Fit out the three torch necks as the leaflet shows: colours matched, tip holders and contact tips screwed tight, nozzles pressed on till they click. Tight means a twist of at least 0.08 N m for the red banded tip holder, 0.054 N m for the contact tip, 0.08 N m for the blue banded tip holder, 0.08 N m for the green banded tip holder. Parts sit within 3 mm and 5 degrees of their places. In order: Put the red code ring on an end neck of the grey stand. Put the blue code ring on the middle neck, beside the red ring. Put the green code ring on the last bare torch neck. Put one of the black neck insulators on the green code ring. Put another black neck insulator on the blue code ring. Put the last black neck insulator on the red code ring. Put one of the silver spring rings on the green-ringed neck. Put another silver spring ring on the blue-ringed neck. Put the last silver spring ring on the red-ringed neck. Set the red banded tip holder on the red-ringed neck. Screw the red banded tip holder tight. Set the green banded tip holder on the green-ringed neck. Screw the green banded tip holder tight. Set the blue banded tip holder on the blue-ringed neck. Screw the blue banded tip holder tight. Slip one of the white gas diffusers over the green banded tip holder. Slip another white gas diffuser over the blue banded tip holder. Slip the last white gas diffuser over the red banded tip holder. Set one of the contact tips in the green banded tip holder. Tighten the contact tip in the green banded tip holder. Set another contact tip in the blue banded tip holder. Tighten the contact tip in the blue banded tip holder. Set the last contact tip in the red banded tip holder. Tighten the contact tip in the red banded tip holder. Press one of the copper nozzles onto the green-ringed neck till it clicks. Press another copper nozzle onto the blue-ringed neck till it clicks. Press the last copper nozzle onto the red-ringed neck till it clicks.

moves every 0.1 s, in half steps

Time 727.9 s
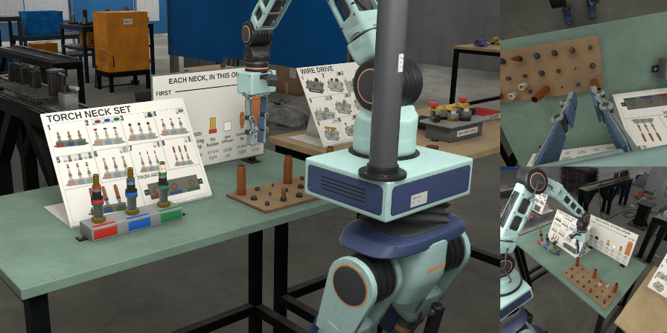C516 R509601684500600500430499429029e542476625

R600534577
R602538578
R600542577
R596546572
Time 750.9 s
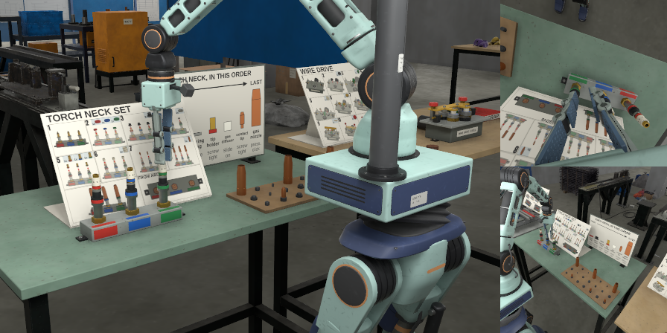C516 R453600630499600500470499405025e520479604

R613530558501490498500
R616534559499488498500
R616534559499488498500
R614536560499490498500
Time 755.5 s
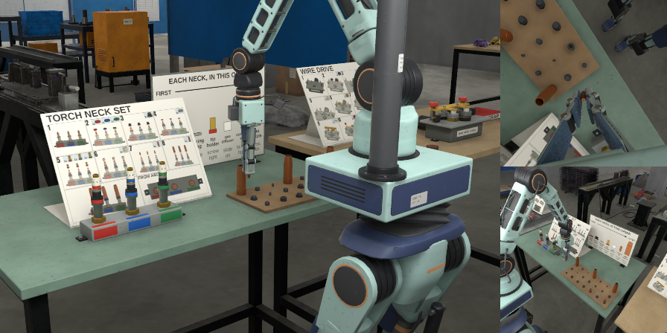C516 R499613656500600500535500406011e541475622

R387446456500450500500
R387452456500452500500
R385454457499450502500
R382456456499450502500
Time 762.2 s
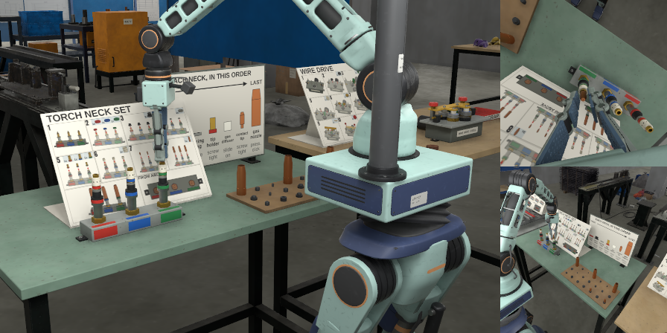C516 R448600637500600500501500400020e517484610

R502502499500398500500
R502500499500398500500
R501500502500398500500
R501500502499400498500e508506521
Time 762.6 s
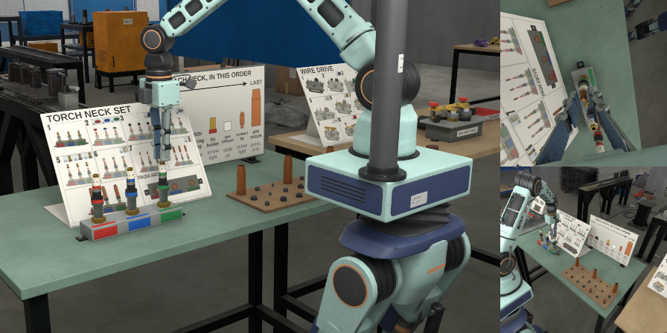C516 R448600637500600501570501429020e520485616

R500502500499400498500
R500502500500398500500
R500500500500396500500
R500500500500396500500
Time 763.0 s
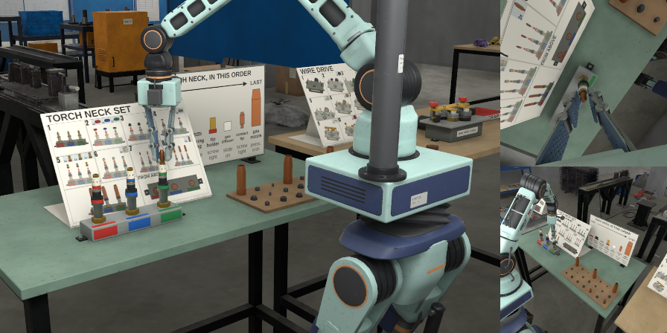C516 R448600637500600501600500498020e522487621

R500500500498398501500
R502502501498398501500
R501500502500396500500
R500500500500406500500
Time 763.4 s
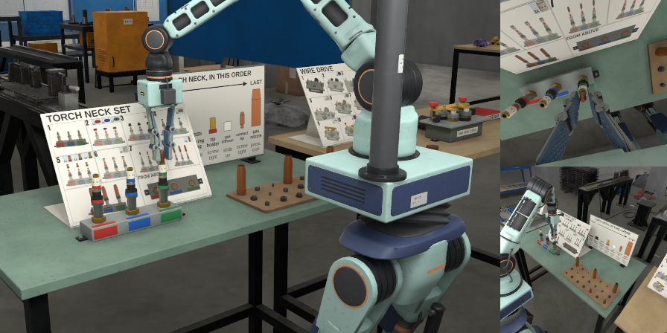C516 R448600637500600500573500568020e524489628

R500500500500442500500
R500500500500480500500
hold
R499500498500500500480
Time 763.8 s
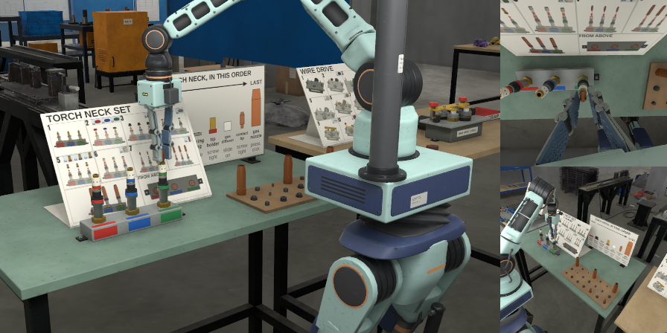C516 R448600637500600500560500580020e525490630

R500500500
hold
hold
hold
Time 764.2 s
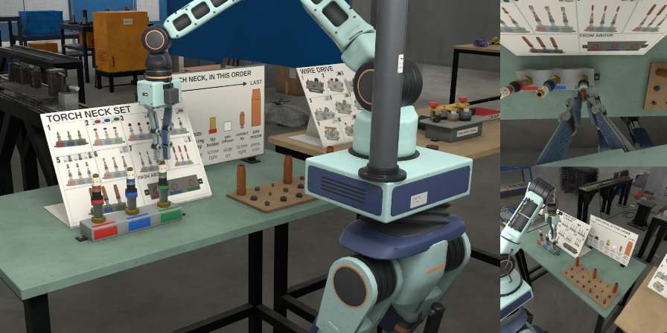C516 R448600637500600500560500580011e525490630

hold
hold
hold
R501500502500544500500
R501500502500590500500
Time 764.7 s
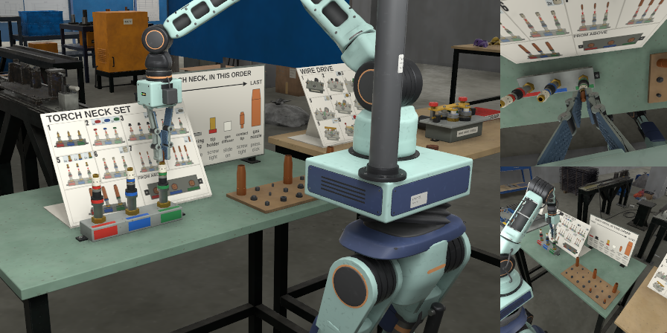C516 R448600637500600500577501564011e525490629

R500500500502608499500
R500500500502606499500
R501500502500608500500
R501500502500606500500
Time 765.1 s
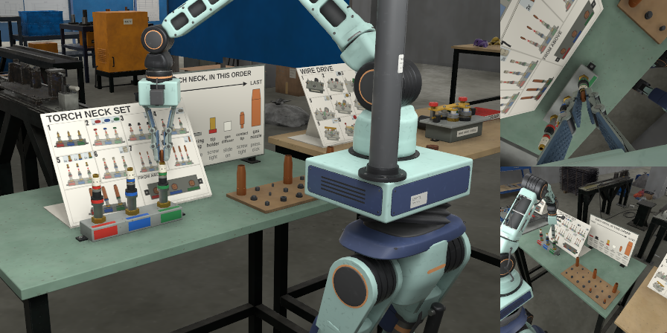C516 R448600637499600499599501489011e523487623

R500500500502608499500
R500500500502604499500
R500498500500606500500
R500498500500608500500
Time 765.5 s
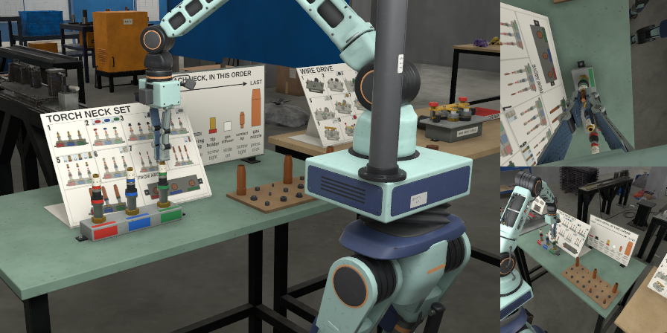C516 R448600637499600500562500422011e520485617

R500498500500608500500
R500498500500608500500
R500498500500608500500
R499498498500606500500
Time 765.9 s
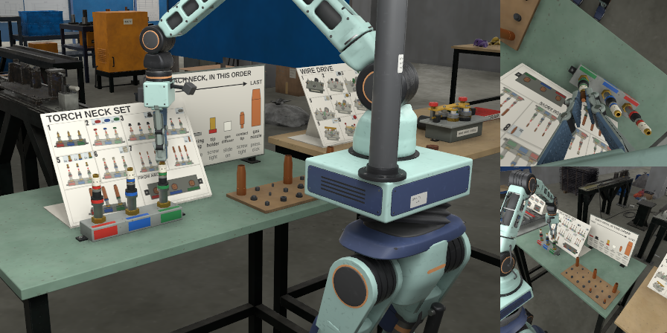C516 R448600637499600500486500401011e518484610

R499498498500606500500
R499498498500608500500
R499498498500606500500
R499498498500606500500
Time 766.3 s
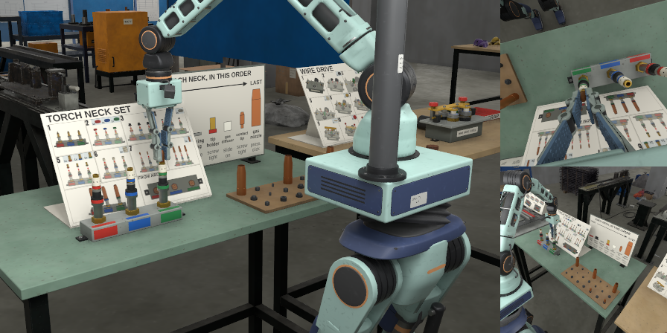C516 R448600637500600500419500442011e515484604

R499498498500606500500
R499498496500606500500
R499498496501604502500
R499498496501604502500e485504465
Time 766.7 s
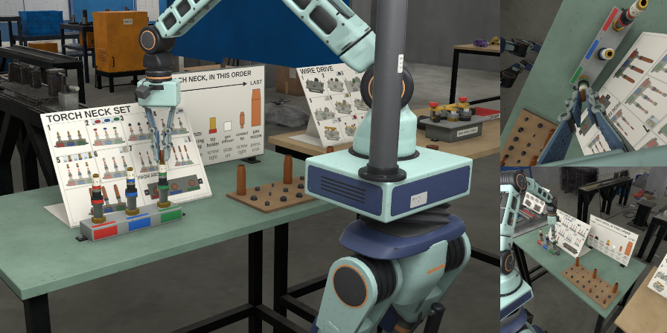C516 R448600637500600500402500518011e512485598

R497498497501608502500
R497496497500606500500
R496496495499608502500
R496496495501598502510
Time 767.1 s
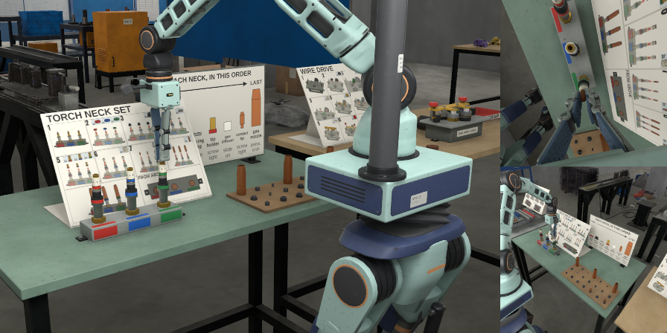C516 R448600637500600500444500583011e509487592

R496496495501560502509
hold
hold
R501502502499492498500
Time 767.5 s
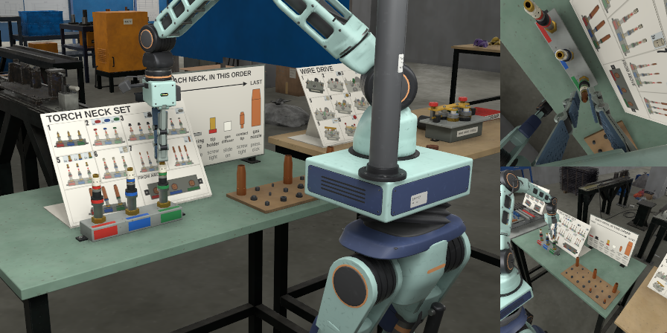C516 R448600637499600500460500592020e508487589

R500502500499458498500
R501500502500418500500
R502500501500400500500
R502500501500398500500
